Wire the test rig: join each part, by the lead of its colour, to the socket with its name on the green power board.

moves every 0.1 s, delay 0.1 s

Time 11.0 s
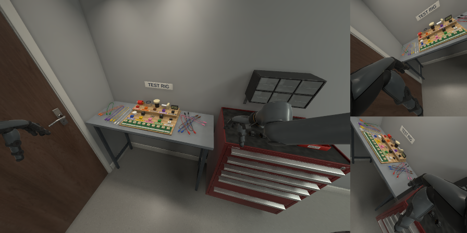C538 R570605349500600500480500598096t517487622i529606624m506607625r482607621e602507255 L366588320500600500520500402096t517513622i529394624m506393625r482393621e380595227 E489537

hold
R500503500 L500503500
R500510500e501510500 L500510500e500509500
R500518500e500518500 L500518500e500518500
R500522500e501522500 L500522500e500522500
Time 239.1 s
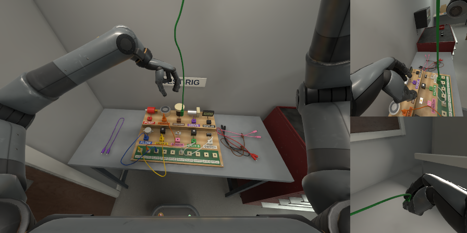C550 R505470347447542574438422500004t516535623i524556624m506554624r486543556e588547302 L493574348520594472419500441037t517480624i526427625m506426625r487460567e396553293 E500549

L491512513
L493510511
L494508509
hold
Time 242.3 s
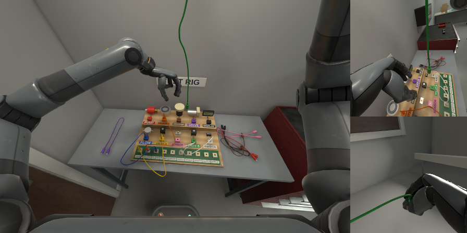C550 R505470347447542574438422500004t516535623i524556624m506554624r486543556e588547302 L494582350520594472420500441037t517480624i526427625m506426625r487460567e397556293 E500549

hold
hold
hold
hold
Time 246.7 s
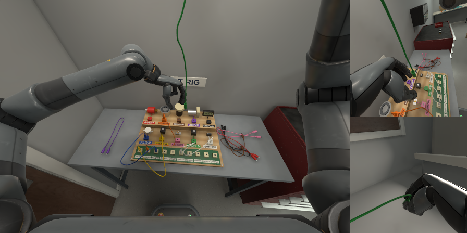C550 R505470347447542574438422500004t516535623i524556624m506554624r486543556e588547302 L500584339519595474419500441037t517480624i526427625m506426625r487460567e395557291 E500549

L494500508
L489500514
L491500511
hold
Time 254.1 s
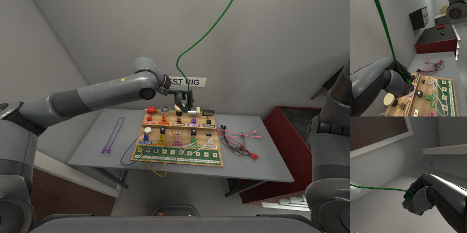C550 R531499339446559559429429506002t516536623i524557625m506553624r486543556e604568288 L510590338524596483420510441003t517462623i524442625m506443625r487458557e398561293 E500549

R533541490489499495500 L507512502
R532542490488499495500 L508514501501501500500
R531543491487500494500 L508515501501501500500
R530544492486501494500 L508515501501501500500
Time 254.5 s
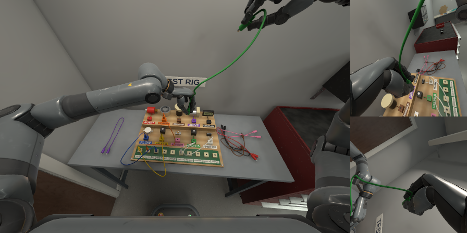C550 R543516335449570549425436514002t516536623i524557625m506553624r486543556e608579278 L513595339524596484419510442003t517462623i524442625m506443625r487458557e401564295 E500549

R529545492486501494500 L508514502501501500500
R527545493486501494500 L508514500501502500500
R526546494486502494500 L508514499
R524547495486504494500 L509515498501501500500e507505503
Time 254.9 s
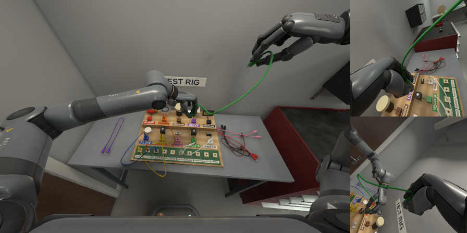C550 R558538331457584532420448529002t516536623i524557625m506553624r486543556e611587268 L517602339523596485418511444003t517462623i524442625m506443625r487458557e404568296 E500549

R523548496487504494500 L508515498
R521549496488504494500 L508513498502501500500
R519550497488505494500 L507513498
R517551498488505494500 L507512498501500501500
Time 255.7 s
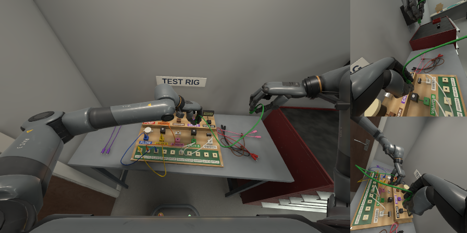C550 R577583328473596504420475554002t516536623i524557625m506553624r486543556e611599246 L523614338521597487416511446003t517462623i524442625m506443625r487458557e409573298 E500549

R513552499493504496500 L504506498
R511547498495504497500 L503504498501500501500
R510540498496504498500 L502504498
R507529499497503498500i499485494m500493497 L502503498
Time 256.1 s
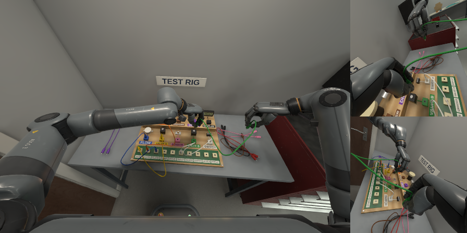C550 R583606327477597495422485561002t516536623i524557625m506553624r486543556e609603238 L525617337520597488416511447003t517462623i524442625m506443625r487458557e410575298 E500549

R505519500 L502503499
R502509500t502518493i499486494m500494497 L501502499
R500502500t502514495i499489495m500496498
hold
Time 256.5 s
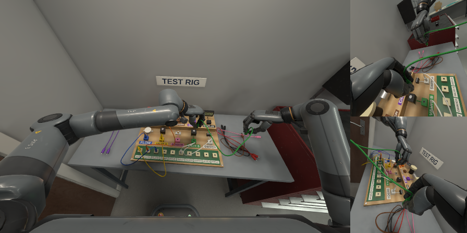C550 R585615327479597492423488563002t516536623i524557625m506553624r486543556e608604235 L526618336520597488416511447003t517462623i524442625m506443625r487458557e411576298 E500549

Rm500497498 Lt504480492m500513493r500499499
hold
L500500500
hold
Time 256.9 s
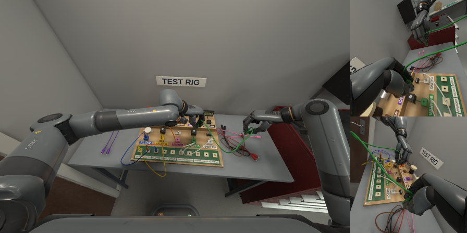C550 R585615327479597493423488563003t516536623i524557625m506553624r486543556e608604235 L526618336520597488416511447003t517463623i524442625m506444625r486457557e411576298 E500549

R500500500499500500500
L499500500
hold
L500500500
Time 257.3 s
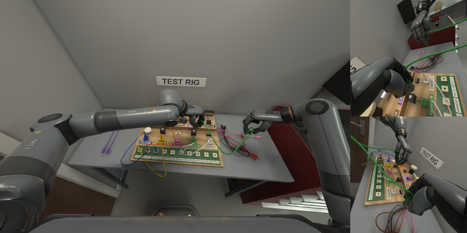C550 R585615327479597492423489563003t516536623i524557625m506553624r486543556e608604235 L526618336520597488416511447003t518463623i524442625m506444625r486457556e411576298 E500549

hold
L500503500
L500509500501500499500
L499517500503500498500
L498527499504500497500
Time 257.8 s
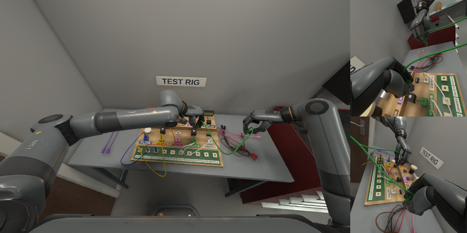C550 R585615327479597492423489563003t516536623i524557625m506553624r486543556e608604235 L526620336521597489416512447003t518463623i524442625m506444625r486457556e411577298 E500549

L498535499504500496500
L499539499504500496500
L500537499503500497500
L500533499502500498500t502480492
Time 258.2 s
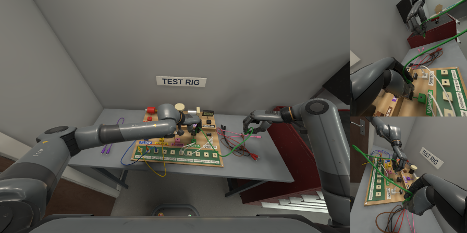C550 R585615327479597492423489563003t516536623i524557625m506553624r486543556e608604235 L526634336525597494417519448003t518463623i524442625m506444625r486457556e410586292 E500549

L500527500
L500518500
L499512500
L499508500
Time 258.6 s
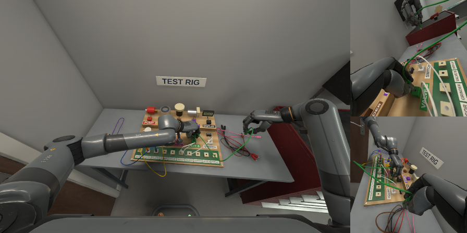C550 R585615327479597492423489563003t516536623i524557625m506553624r486543556e608604235 L526646336527596496417521448003t517463623i524442625m506444625r486457556e412593289 E500549

L500506500
L500504500
L500504500
R500500500
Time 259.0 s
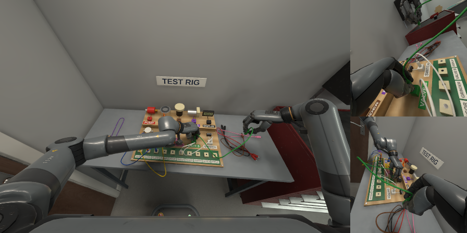C550 R585615327479597492423489563003t516536623i524557625m506553624r486543556e608604235 L526648337527596496417522448003t517463623i524442625m506444624r486457556e412594289 E500549

L499504500
hold
hold
hold
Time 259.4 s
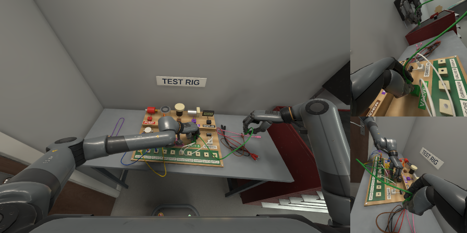C550 R585615327479597492423489563003t516536623i524557625m506553624r486543556e608604235 L526648337527596496417522448003t517463623i524442625m506444624r486457556e412594288 E500549

hold
L499505499501499500500
L499506498504499499500
L498508496507500499500
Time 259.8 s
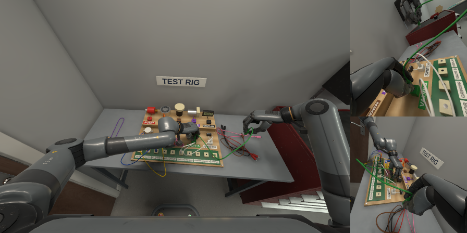C550 R585615327479597492423489563003t516536623i524557625m506553624r486543556e608604235 L526648337528596499418523448003t517463623i524442625m506444624r486457556e412595288 E500549

L498510497506500499500
L498511498503500500500
L498512499
L498514500
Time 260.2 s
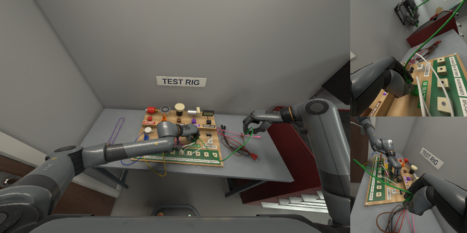C550 R585615327479597492423489563003t516536623i524557625m506553624r486543556e608604236 L526649336530595506418529451003t517462623i524442625m506443624r486457556e411599284 E500549

L497515501t502478491i499512495m500512494
L497516501
Rt501514496i499488496m500497499 L497517501
L500501502500500500500
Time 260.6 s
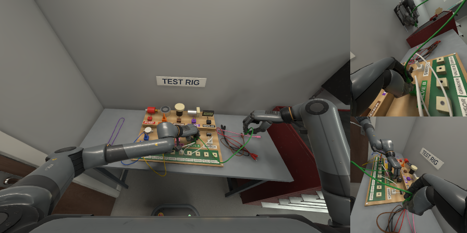C550 R585615327479597492423489563003t516536623i524557625m506553624r486543556e608604236 L526649336531595507418530451003t518460622i525440625m506442625r486457556e411600284 E500549

hold
hold
hold
hold
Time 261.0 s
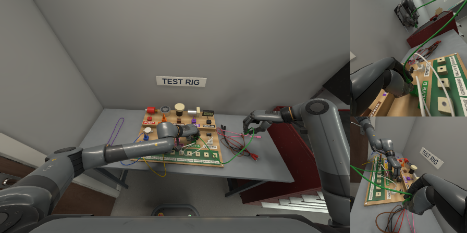C550 R585615326479597492423489563003t515535623i524556625m506554624r486543556e608604235 L526649336531595507418530451003t517460622i525440625m506442625r486457556e411600282 E500549

hold
L500500501
L500499501
Rt504515495m500496498 L500499500
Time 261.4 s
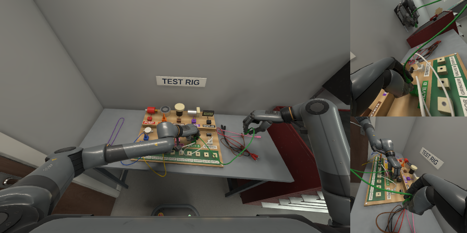C550 R585615326479597492423489563003t515535623i524556625m506554624r486543556e608604235 L526649336531595507418530451003t517460622i525440625m506442625r486457556e411600282 E500549

hold
hold
hold
hold
L498500500500500498500t504476489i499516494m500515492
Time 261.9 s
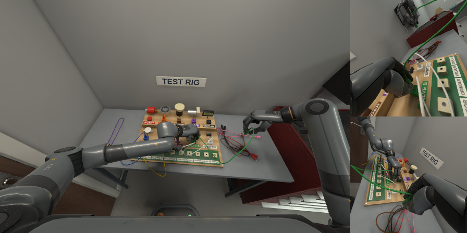C550 R585615326479597492423489563003t516535624i524556625m506554624r486543556e608604235 L526649336530595507418530451003t517460622i525440625m506442625r486457556e411599283 E500549

L496502499501500493500t504475489
L495504498502500491500i499517494
L496505498502500493500
L497506499501500496500m500516492
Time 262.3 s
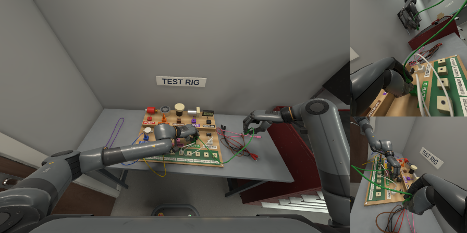C550 R585615326479597492423489563003t516535624i524556625m506554624r486543556e608604235 L525649335538592508421537451002t517460622i525440625m506442625r486457556e409601279 E500549

L498508500
L499509500500500500500
L498510499
L498512500
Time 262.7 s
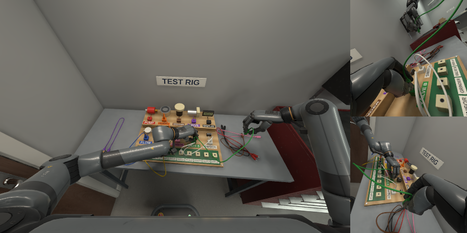C550 R585615327479597492423489563003t516535624i524556625m506554624r486543556e608604236 L524649336542590510423542452002t517459622i525440625m506441626r486457556e408603277 E500549

L498514500
L498515500
L498516500
L498518500
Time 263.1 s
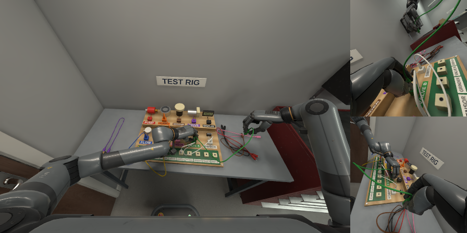C550 R585615327479597492423489563003t516535624i524556625m506554624r486543556e608604236 L524650336543589511423543453002t518458622i525440626m506441626r486457556e408603277 E500549

L499519500
L499520500
L499522500
L501502502500500500500
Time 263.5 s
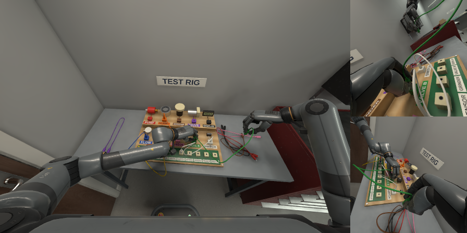C550 R585615327479597492423489563003t516535624i524556625m506554624r486543556e609604236 L524650336544589512423544454000t518457621i525440625m506440626r486457556e409604277 E500549

L501501503
hold
hold
hold
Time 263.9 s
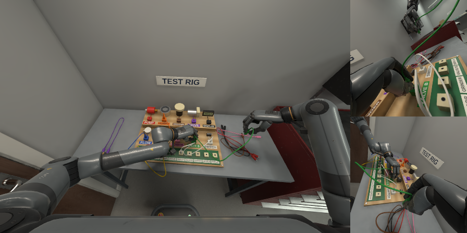C550 R585615326479597492423489563003t516535624i524556625m506554624r486543556e608604235 L524650336545589512424545454000t518457622i525440625m506441626r486457556e408604275 E500549

hold
hold
L500501500
L500499500
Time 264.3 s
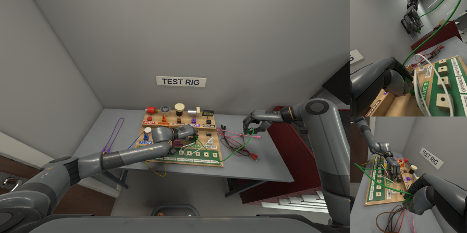C550 R585615327479597492423489563003t516535624i524556625m506554624r486543556e608604235 L524650336545589512423545454000t518457622i525440626m506441626r486457556e408604276 E500549

L500499500
hold
hold
hold
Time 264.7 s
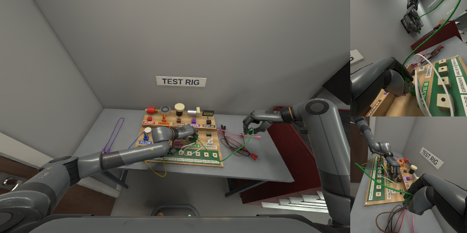C550 R585615326479597492423489563003t516535624i524556625m506554624r486543556e608604235 L524649336544589512423544453000t518457622i525440626m506441626r486457556e408603276 E500549

hold
Lt502480491i499516494m500516492r500500501
Lt500493496i499508496m500508495r500502504
Lt499507501i500500499m500499498r500503509
Lt499511502i500497499m500496499r500501507
Lt499512502i500496500m500495499r500500506
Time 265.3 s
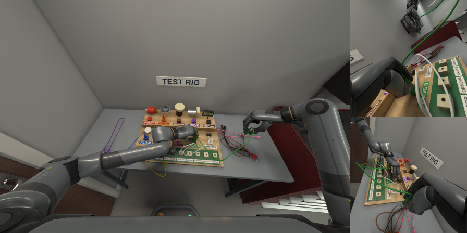C550 R585615326479597492423489563003t516535624i524556625m506554624r486543556e608604235 L524649336544589512423544454005t518461622i525440625m506441625r487460562e408603276 E500549

Lt499510501i500496500m500495500r500500503
Lt500503500i500499500m500498500
hold
Lt500498500m500501500
